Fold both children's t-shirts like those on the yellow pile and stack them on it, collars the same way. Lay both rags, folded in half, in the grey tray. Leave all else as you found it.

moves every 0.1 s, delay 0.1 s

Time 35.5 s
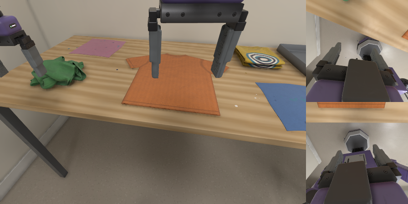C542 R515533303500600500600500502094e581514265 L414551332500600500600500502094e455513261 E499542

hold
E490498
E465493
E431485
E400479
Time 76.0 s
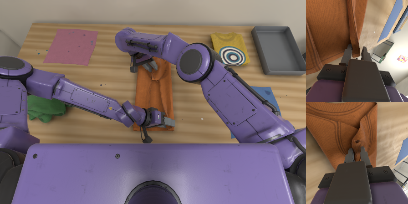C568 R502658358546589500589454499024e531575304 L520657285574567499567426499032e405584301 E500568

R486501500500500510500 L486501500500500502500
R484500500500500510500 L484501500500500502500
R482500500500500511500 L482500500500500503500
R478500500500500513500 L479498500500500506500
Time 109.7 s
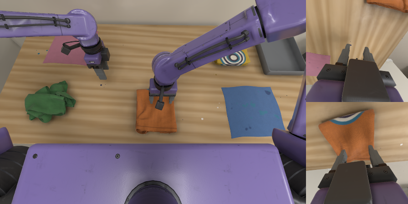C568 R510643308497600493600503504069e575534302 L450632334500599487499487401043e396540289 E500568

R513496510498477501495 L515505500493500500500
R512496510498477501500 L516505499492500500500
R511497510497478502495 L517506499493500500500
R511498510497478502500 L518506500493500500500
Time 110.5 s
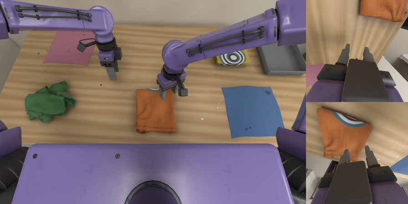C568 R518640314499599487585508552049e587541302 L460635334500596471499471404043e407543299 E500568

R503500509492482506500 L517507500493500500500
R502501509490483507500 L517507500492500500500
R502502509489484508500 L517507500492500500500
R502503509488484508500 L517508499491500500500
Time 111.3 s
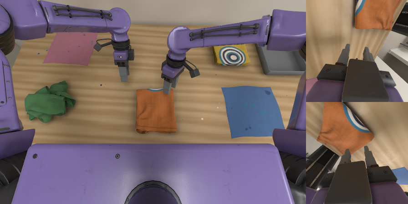C568 R519642320494594466557531576044e591554305 L471640334499588453499453412043e421550307 E500568

R501507509488485508500e493525506 L517509497492500500500
R501507510488484508500 L518509497491500500500
R501509510488484508500 L518510497491500500500
R501509510489484508500 L518510496491500500500
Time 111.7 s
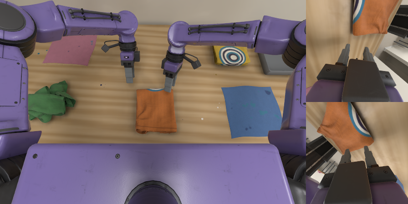C568 R520644323492588452540546579044e588562307 L477643333499584445499445416043e428556310 E500568

R501510510489484508500 L518511496491500500500
R501510510489484508500 L518511496491500500500
R500511510488485508500 L518511496491500500500
R500511510488485508500 L518511496491500500500
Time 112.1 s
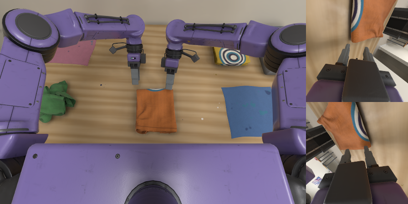C568 R520647327495580440521559578044e581569310 L483646332499577437499437423043e435562311 E500568

R500511510489485508500 L517511496492500500500
R500508507492489506500 L513508497
L507505498497500500500
hold
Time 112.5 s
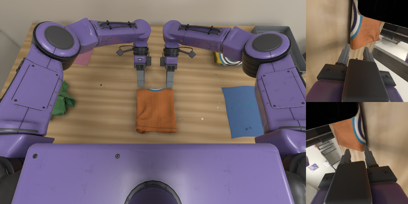C568 R520650330499571429502571571044e571577311 L488650330499571430499430429043e444570311 E500568

hold
hold
hold
R500506498 L500506495
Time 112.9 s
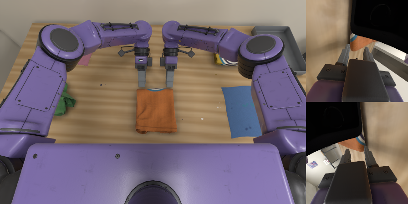C568 R520650330499570429501571570044e570577311 L489650330499571429499429429043e444571312 E500568

R500512496 L500511489
R500516494 L500515485e492504500
R500515493 L499515485e490503499
R500512493 L500512486e490503499
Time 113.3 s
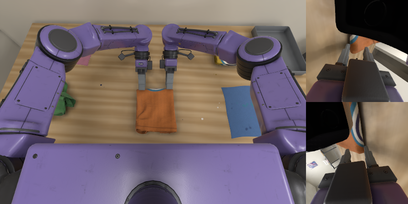C568 R520654329499570429501571570044e570579311 L489654327499571429499429429043e442572312 E500568

R500508493 L500508488e493501500
R500505492 L500504489
R500502492 L500502490
R500501492 L500501492
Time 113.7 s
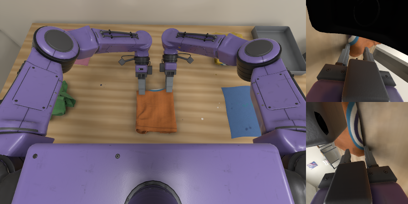C568 R520657326499570429501571570044e572580311 L489656323499571429499429429043e440572312 E500568

R500500493 L500500493
hold
R500499497
hold
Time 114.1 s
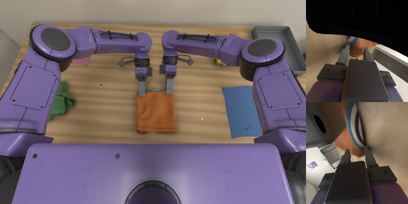C568 R520657324499571429501571571044e573579310 L489656321499571429499429429043e439571312 E500568

hold
hold
R500502501500500500495 L500501501500500500495
R500503502 L500503502
R500504503500500500495 L500504503500500500495
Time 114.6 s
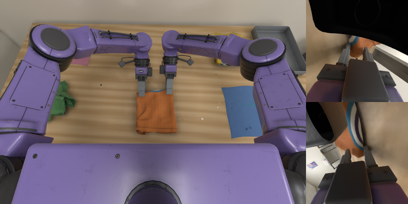C568 R520657325499571429501571571039e573579310 L489657322499571429499429429038e439571312 E500568

R500504504 L500504504
R500503503500500500495 L500503503500500500495
hold
R500501500500500500495 L500501500500500500495
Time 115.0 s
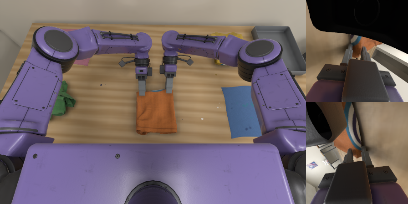C568 R520658326499571429501571571029e572580310 L489658323499571429499429429029e440573312 E500568

hold
R500500500500500500495 L500500500500500500495
hold
R500500500500500500495 L500500500500500500495
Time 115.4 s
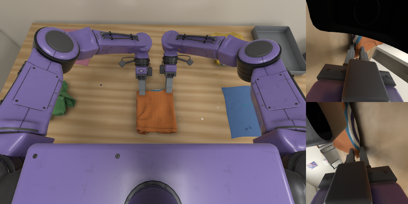C568 R520658326499571429501571571019e572580310 L489658323499571429499429429019e440573312 E500568

hold
R500500500500500500495 L500500499500500500495
hold
R500500500500500500497 L500500500500500500497
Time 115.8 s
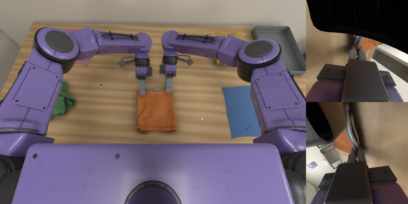C568 R520658326499571429501571571010e572580310 L489658323499571429499429429009e440573312 E500568

Re502503499
hold
hold
R500499500500500500497 L500500500500500500497
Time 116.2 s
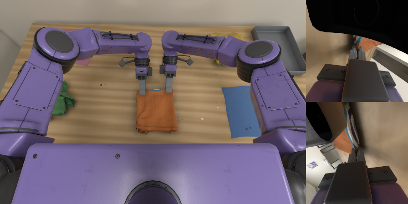C568 R520658326499570429501571570008e572581310 L489658323499571429499429429007e440573312 E500568

L500500500500500500504
hold
hold
R500494499503500500500 L500494498502500500500
R500487497506500500500 L500486497505500500500
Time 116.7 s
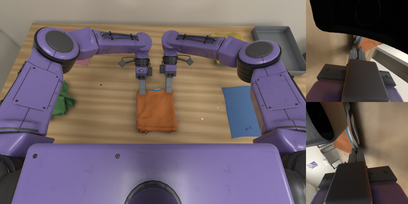C568 R520658326499570429501571570007e572581310 L489658323499571429499429429007e440573312 E500568

R500479496508500500500 L500479497508500500500
R500475495509500500500 L500475497509500500500
R500473496509500500500 L500473497509500500500
R500472497509500500500 L500472498509500500500
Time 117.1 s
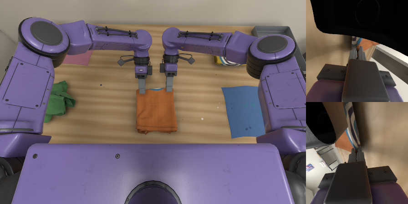C568 R520652325499576435501565576007e579573310 L489652322499576435499435424007e435563312 E500568

R500471498511500500500e519475496 L501471499511500499500
R500469499512500499500e520475494 L500469500513500499500
R500468499514500499500 L500467500514500499500
R500466500515500500500 L500466501514500500500e484464488
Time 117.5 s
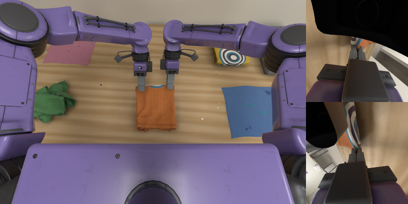C568 R520643324499584445501555584007e585565308 L489642321499584445499445416007e430551309 E500568

R500465500515500500500 L500465502514500500500e485466487
R500464500515500500500 L500464503515500500500
R500464500515500500500 L500464503515500500500
R500464500515500500500 L500464503515500500500
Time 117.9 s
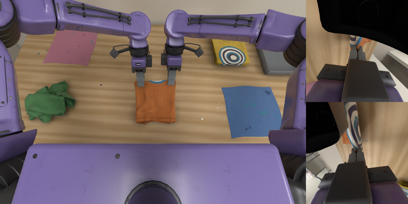C568 R520631324499592460501540592007e591556305 L489631322500592460499460408007e426540304 E500568

R500465500515500500500e511476489 L500465503515500500500
R500466501515500499500e512478488 L500466504515500500500
R500467502515500499500 L501467505515500500500
R500467503516500500500 L500467506515500500500
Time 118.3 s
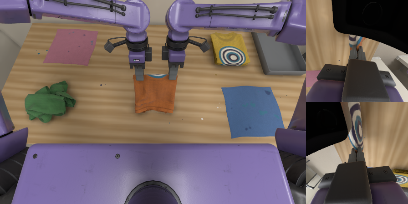C568 R520620324500597476501524597007e595548302 L489620323500597476499476403007e423530298 E500568

R500468506516500500500 L500468508516500500500
R500468508516500500500 L500467509517500500500e492477480
R500468511517500499500 L500468511517500500500
R500468513517500499500e505483489 L500468513517500500500
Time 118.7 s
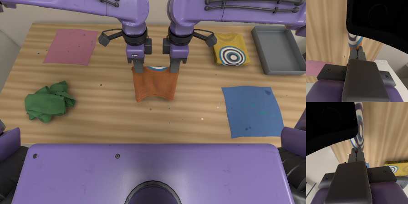C568 R520610326500600493501507600007e597541298 L489610326500600494499494400006e420522292 E500568

R500470515517500499500 L500470514517500500500
R500472515517500500500 L501472515517500500500
R500475516517500500500 L501475514517500500500
R500478515517500500500 L501478514517500499500
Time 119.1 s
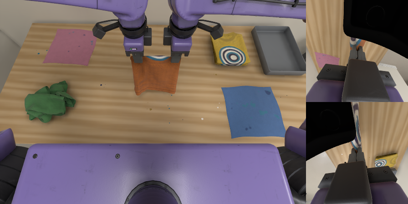C568 R520600331500599512501488599007e598536294 L489600330500599512499512401006e420516286 E500568

R500481515517500500500 L500481514517500499500
R500483514517500500500 L500484514516500499500
R500485513517500500500e504496495 L500485514516500500500
R500487513516500500500 L500487513516500500500
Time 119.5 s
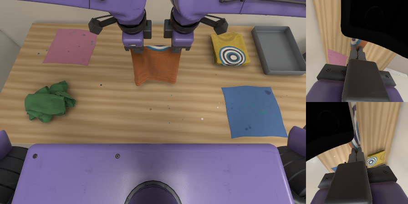C568 R520594335500595530501470595007e599533292 L489594335501595530499530405006e419512281 E500568

R501488513516500500500 L500488513516500500500
R501490514516500500500 L500490513516500500500e502493489
R500491514516500499500 L500491514516500500500
R500493514516500499500 L500493513516500500500
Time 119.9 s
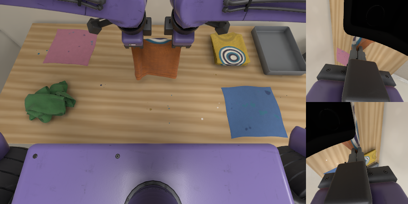C568 R520590340500589546501454589006e600533291 L489590339500589546499546411006e420510277 E500568

R499496510512500500500 L500495510512500500500
R500498506
hold
hold
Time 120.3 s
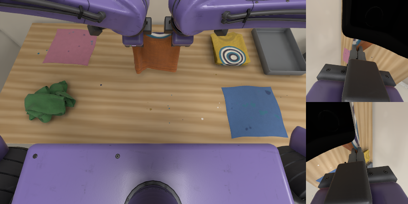C568 R520589343500582557501443582006e600532290 L489589342500582557499557418006e422508275 E500568

hold
L500500500
hold
hold
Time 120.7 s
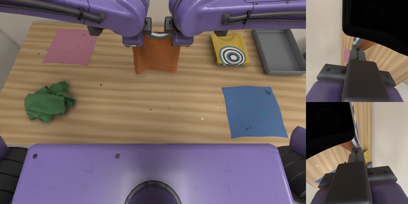C568 R520589343500582557501443582006e601532290 L489589342500582557499557418006e422508275 E500568

hold
hold
hold
hold
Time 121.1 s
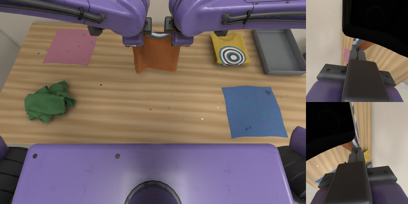C568 R520589343500582557501443582006e600532290 L489589342500582557499557418006e422508275 E500568

hold
hold
hold
B500500494
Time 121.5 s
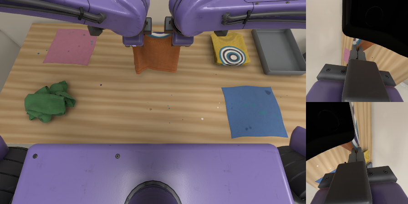C568 R520589343500582557501443582006e600532290 L489589342500582557499557418006e422508275 E500568

B500500484
B500500471
L502500500 B500500459
R502499499 B500500449
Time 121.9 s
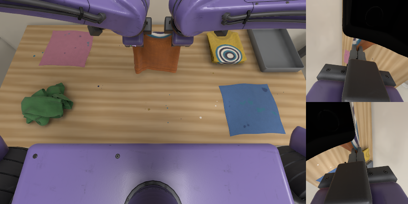C568 R520589343501582557501443582006e602532289 L489589342501582557499557418006e423508277 E500568

R502499499 B500500440
L501499500501501500500 B500500432
L501499500 B500500426
R501500500 B500500422
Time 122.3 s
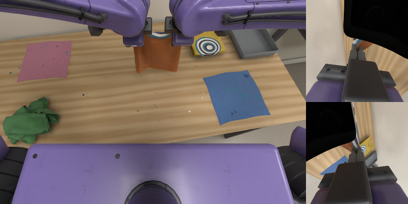C568 R520589343500582557501443582006e603532287 L490589342501582557499557418006e424508277 E500568

B500500419
R501500500 B500500418
B500500419
B500500422
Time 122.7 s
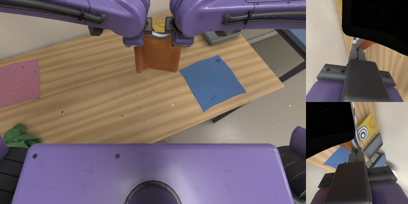C568 R521589343500582557501443582006e603533287 L490589343501582558499558418006e424508277 E500568

B500500426
B501500433
B501500441
R499500500 B500500451
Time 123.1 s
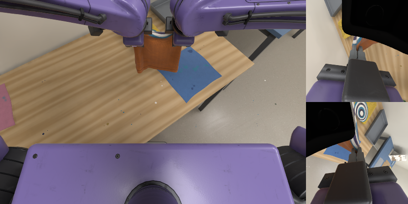C568 R521589343500582557501443582006e602533288 L490589343501582558499558418006e423508277 E500568

B500500461
B500500473
L498500499 B500500485
R498500500 B503500498
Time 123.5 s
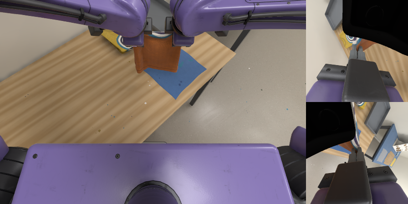C568 R520589343500582557501443582006e601533290 L490589343501582558498558418006e422508276 E500568

B513500515
R498500501 L498500501499500500500 B528501534
R497501504 L497502504 B542502550
R497503507 B552503560
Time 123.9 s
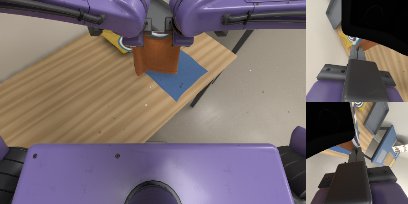C568 R520588343500582558501442582006e598533297 L489588343501581558498558419006e420508278 E500568

L497503505 B557503565
B556503564
B550503557
L499498496501499500500 B539502546
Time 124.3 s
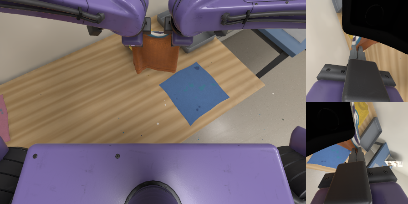C569 R520589343500582557501443582006e599532294 L489589342501582557498557418006e420508275 E500568

L500498496 B524501528
L502498496
R503497495
hold
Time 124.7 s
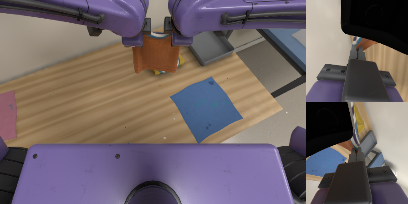C569 R520589343501582557501443582006e601532289 L489589342501582557499557418006e423508274 E500568

hold
L499501503
hold
hold
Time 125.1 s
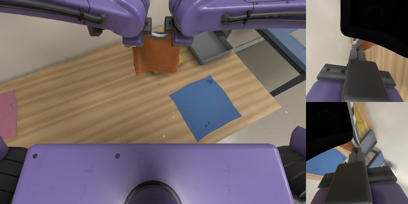C569 R520589343500582557501443582006e601532290 L489589342500582557499557418006e422508275 E500568

hold
hold
hold
hold
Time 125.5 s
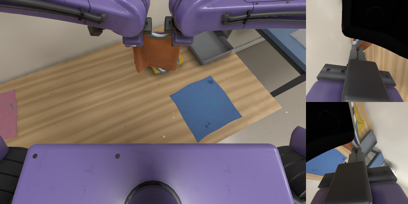C568 R520589343500582557501443582006e600532291 L489589343500582557499557418006e422508275 E500568

hold
hold
hold
hold
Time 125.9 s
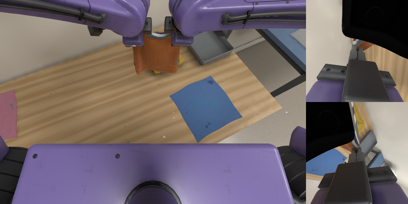C568 R520589343500582557501443582006e600532290 L489589342500582557499557418006e422508275 E500568

hold
hold
hold
hold
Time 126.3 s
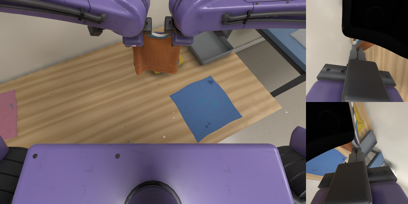C568 R520589343500582557501443582006e600532290 L489589342500582557499557418006e422508275 E500568

hold
hold
hold
hold
